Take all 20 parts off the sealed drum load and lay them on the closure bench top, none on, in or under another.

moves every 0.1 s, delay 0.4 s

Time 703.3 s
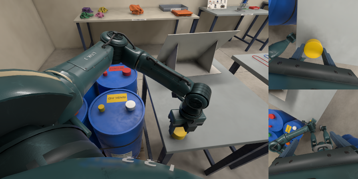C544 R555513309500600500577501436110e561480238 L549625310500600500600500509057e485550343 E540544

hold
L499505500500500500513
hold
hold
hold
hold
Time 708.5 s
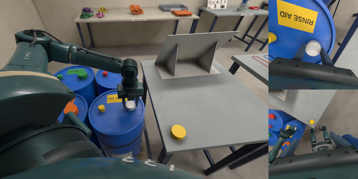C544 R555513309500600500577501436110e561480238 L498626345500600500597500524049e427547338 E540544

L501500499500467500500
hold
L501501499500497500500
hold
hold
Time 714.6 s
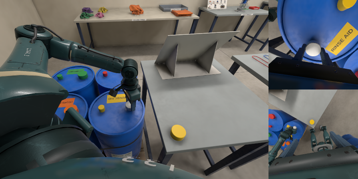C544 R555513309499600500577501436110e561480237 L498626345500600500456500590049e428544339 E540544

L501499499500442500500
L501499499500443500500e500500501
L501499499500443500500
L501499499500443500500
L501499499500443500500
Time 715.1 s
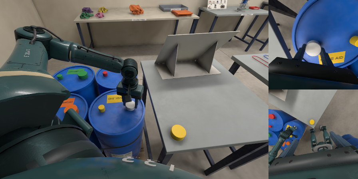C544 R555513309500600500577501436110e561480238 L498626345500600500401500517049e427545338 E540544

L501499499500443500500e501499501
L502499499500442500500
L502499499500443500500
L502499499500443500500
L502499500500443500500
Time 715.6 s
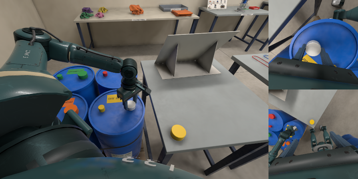C544 R555513309500600500577501436110e561480238 L497625345500600500435500424049e427546338 E540544

L502499500500443500500e501499501
L501499500500443500500
L501499500500442500500
L501499500500442500500
L501499500500443500500e502499501
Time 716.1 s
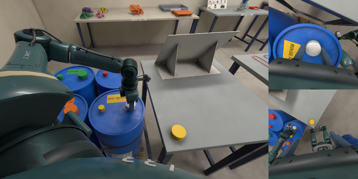C544 R555513309500600500577501436110e561480238 L497625345500600500533500406049e427547338 E540544

L501499500500444501500
L501499500500443501500
L501499500500443501500
L501499500500443501500
L501499500500442501500e501500501
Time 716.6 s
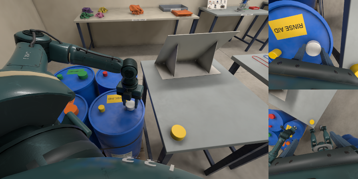C544 R555513309500600500577501436110e561480238 L497625345500600500596500472049e427547338 E540544

L501499500500447501500
L501499500500466501500
hold
hold
hold
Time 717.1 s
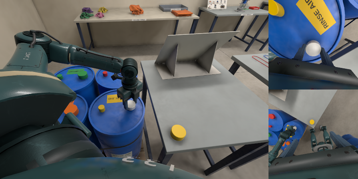C544 R555513309500600500577501436110e561480238 L498625345500600500573500568049e426548338 E540544

L501499500499500500512
hold
L500500500
hold
L499500500500512500500
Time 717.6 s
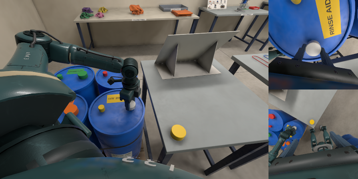C544 R555513309500600500577501436110e561480238 L498625345499600500540500591049e427548338 E540544

L500500500500533500500
L500500500500549500500e501497501
L500500500500555500500
L500500500500554499500
L500500500500555500500
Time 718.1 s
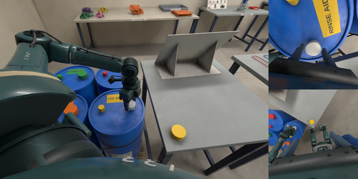C544 R555513309500600500577501436110e561480238 L498625345499600500546500589061e427548338 E540544

L500500500500554500500e502497501
L500500500500554500500
L500500500500555500500
L499500500500555500500
L500500500500554500500
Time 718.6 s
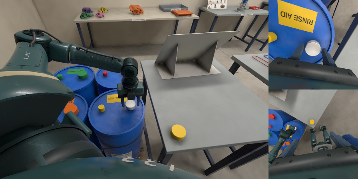C544 R555513309500600500577501436110e561480238 L498624345500600501600500504061e427547338 E540544

L500500500500554500500e501497501
L500500500500555500500
L500500500500555500500
L500500500500554500500
L500500500500554500500e501498501
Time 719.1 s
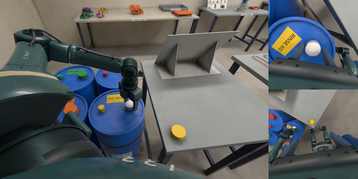C544 R555513309500600500577501436110e561480238 L498625345500600501558500419061e426547338 E540544

L500500500500554500500
L500500500500554500500
L500500500500554500500
L500500500500555500500e500497502
L500500500500555500500
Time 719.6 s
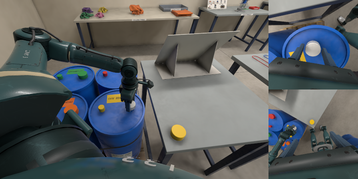C544 R555513309499600500577501436110e561480238 L498625344500600500472500404061e427546338 E540544

L500500500500555500500
L500500500500554500500
L500500500500555500500e501498502
L500500500500555500500
L500500500500555500500
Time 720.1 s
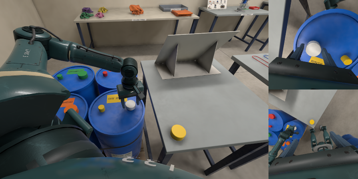C544 R555513309499600500577501436110e561480238 L498625345500600500402500480061e427545338 E540544

L500500500500554500500
Re500501500 L500500500500554500500e501496500
L500500500499542500500
L500499500499521500500
L500500500500506500500
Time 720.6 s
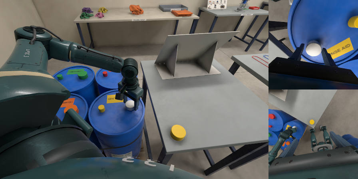C544 R555514309499600500577501436110e561480238 L498625345500600500431500572061e427545339 E540544

hold
L500500500500500500460
L500500500500500500460
L500500500500500500460
L500500500500500500460
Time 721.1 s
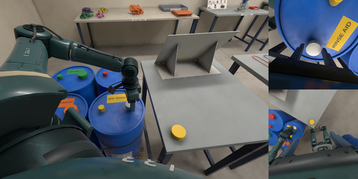C544 R555513309499600500577501436110e561480238 L498625345499600500473500596061e428544339 E540544

L500500499500500500490
L500500499500500500490
L500500499500500499490
hold
hold
hold
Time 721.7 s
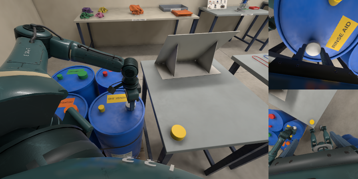C544 R555513309499600500577501436110e561480238 L498625345499600500473500596049e428544339 E540544

hold
L500500499499477500500
L500499499499454500500
L500499499500444500500
L500499499500444500500e499500500
L500499499500444500500
L501499499500443500500
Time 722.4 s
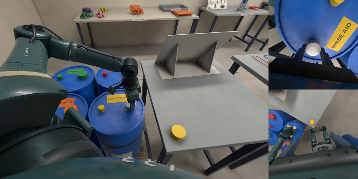C544 R555513309499600500577501436110e561480238 L498625345500600500462500592048e428544339 E540544

L501498499500444500500e499500500
L501498499500444500500
L501498499500444500500
L501498499500443500500
L501498499500444500500e500499501
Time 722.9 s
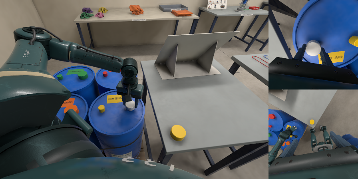C544 R555514309499600500577501436110e561480237 L498625345500600500403500526048e427545338 E540544

L502498499500444500500
L502497499500444500500
L502497499500444500500
L502497499500443500500e500499501
L502497499500444500500
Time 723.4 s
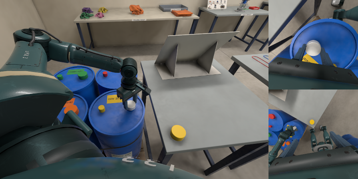C544 R555514309500600500577501436110e561480237 L497625345500600500434500425048e426546338 E540544

L502497500500444500500
L502497500500443500500
L502496500500444500500e502499501
L502496500500443500500e502497501
L502496500500443501500e502499501
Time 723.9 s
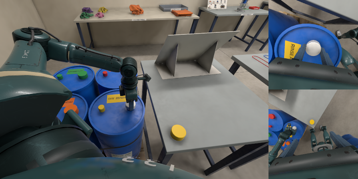C544 R555513309500600500577501436110e561480238 L497624344500600500529500404048e426546338 E540544

L501496500500444501500e501500501
L501496500500444501500e500500500
L501496500500444501500e502499501
L501495500500445501500
L501495500500444501500
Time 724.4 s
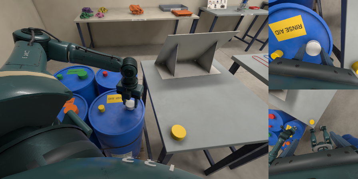C544 R555513309500600500577501436110e561480237 L497624344500600500597500476048e426546338 E540544

L500495500500444501500
L500495500500448501500
L500498500500467501500
L500501500500487500500
hold
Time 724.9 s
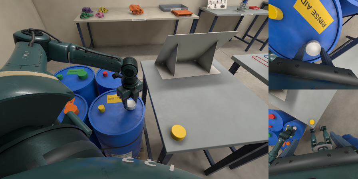C544 R555513309500600500577501436110e561480237 L498624344500600500578500562048e426547337 E540544

hold
L499496500
L500491500
L503485499500501500500
L507480497500503500500e504492503
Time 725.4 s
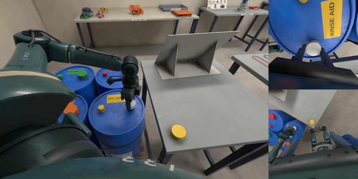C544 R555513309499600500577501436110e561480238 L498623345500600500529500596048e426547338 E540544

L521478493500509500500e518491508
L535480489499515500500e534492514
L544487487499518501500e543495517
L546493486500519500500e548496514
Re499501500 L547498485500519499500e549497512
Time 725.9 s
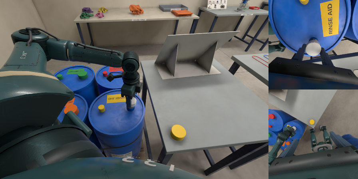C544 R555513309500600500577501436110e561480238 L499617344500600500531500595048e426546338 E540544

L548501485500520499500
L548506485500520499500
L546513485500519500500
L538522488500515500500
L529530490500512499500
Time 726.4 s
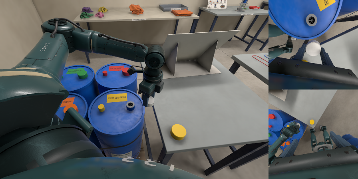C544 R555513309500600500577500436110e561480238 L521610337499600500559501581048e448542345 E540544

L516532495500507499500e520514497
L505527499e510509498
L500519500e502509499
L499512500e499506500
L500505501
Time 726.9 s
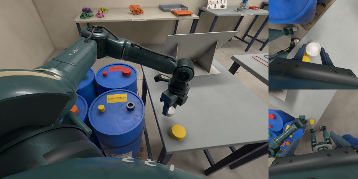C544 R555513309500600500577501436110e561480238 L543619331499600500581501559048e472548346 E540544

L499503501
hold
hold
L499503501500500500513
hold
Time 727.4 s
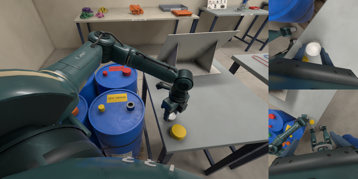C544 R555513309500600500577501436110e561480238 L544627330500600500582500557048e474550346 E540544

hold
hold
hold
hold
L501492500
L500482500
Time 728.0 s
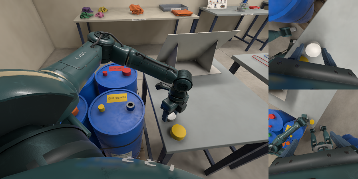C544 R555513309499600500577501436110e561480238 L544628330500600500582500557061e474551345 E540544

L496471501500501500500
L488465503500503501500
L475467508500508500500
L462476512500512500497
L454486515500515500500e453491499
L452493515500516501500e450493496
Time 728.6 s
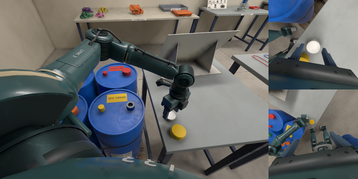C544 R555513309499600500577501436110e560480238 L543621330500600500582500557061e472548346 E540544

L451498515500516501500e450497492
Re500500500 L451502515499516501500e450501489
L453505515499515500500
L456509514500514500500
L466516510500511501500
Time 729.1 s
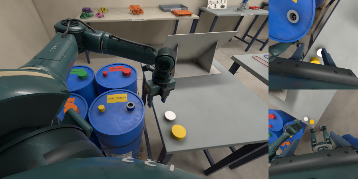C544 R555513309499600500577501436110e561480238 L524610336500600501593499538058e451542346 E540544

L477519507500508501500
L488517504
L495513502
hold
L500502500
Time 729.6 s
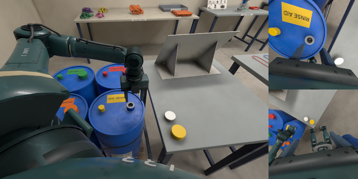C544 R555513309499600500577501436110e561480238 L501614343500600500599500512058e428544339 E540544

hold
hold
L501505500
L501510500
L500511500
L500509500500500500493
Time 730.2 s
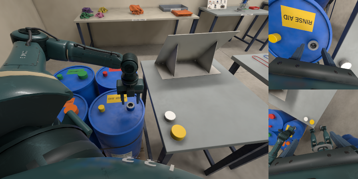C544 R555513309499600500577501436110e561480238 L497620345500600500600500509058e425546337 E540544

L500505500
L500503500500500500493
hold
L500500500500500500493
hold
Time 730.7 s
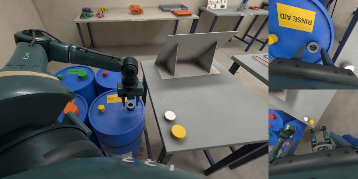C544 R555513309500600500577501436110e561480238 L498624344499600500600501509051e427547338 E540544

L501500500500500500493
L500499500
L500497500
L500493500
L500489500
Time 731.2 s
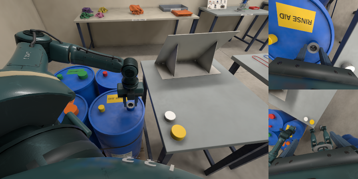C544 R555513309500600500577501436110e561480238 L498625344499600500600501509041e427547338 E540544

L501485500
L505476497500499500500
L513468494500498500500e507489503
Re500500500 L527471486500495500500e522488510
L539479480500492500500e536490515
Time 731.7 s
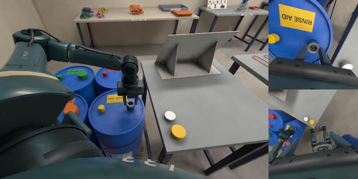C544 R555513309499600500577501436110e561480238 L498621345499600500600501509040e426547338 E540544

Re499503501 L546488476500490500500
L549493475500489500500
L549498474500489500500
L549500473500489500500
L549500474500489499500
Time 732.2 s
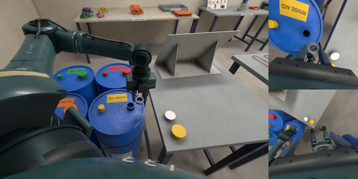C544 R555512309500600500577501436110e561480238 L511607338500600500598500518040e434541341 E540544

L549500474500490499500
L549501474500490499500
L549503474500489499500
L549508475500489499500e552502486
L547513476500490500500e549504483
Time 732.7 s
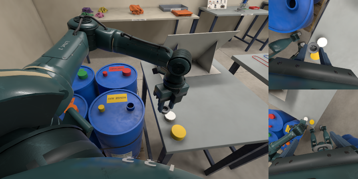C544 R555513309500600500577501436110e560480238 L537607324499600500593501538040e464540346 E540544

L538522481500492500500e540512484
L527530486500495499500
L514530493500497499500
L505526498
L500519501
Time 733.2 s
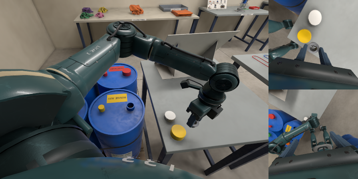C544 R555513309500600500577501436110e560480238 L560610312499600500585501553040e492542340 E540544

L499513501
hold
L500502500
hold
hold
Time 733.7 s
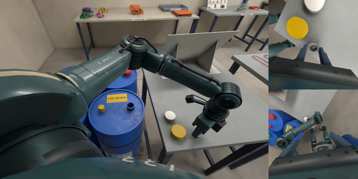C544 R555513309500600500577501436110e561480238 L568623308499600500582501558040e501550336 E540544

L500500500500500500512
hold
hold
hold
hold
hold
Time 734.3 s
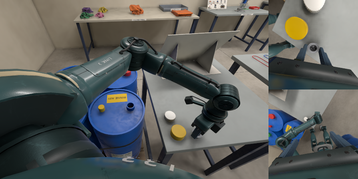C544 R555513309499600500577501436110e561480238 L568625308499600500582501558040e501551336 E540544

L500490500
L497480501
L486472505501502500500
L472470509500504500500
L459475513500506500500e459481518
L451485515500507500496e453486517
L447493516500508501500e448492515
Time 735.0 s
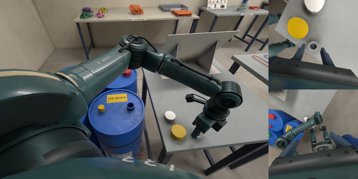C544 R555513309499600500577501436110e560480238 L567621308500600500582501558052e500549337 E540544

L446497517500508501500e446496511
L445500517500508501500e443498507
L445501517499508500500e441499502
L445501517499508501500
L446500517500508501500
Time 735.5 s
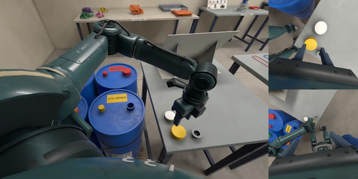C544 R555513309499600500577501436110e561480238 L546610315500600500588500548048e479542345 E540544

L445500517500508501500
L445500517500508500500
L445500517500507500500
L446500516500507501500
L447500517500508501500
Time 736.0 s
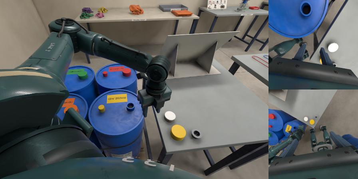C544 R555514309499600500577501436110e561480237 L517611324500600500594500535048e447542345 E540544

L446501517500508501500
L446503517500508501500
L450506516500507500500e462507456
L458511513500506500500e473508464
L469516510500505501500
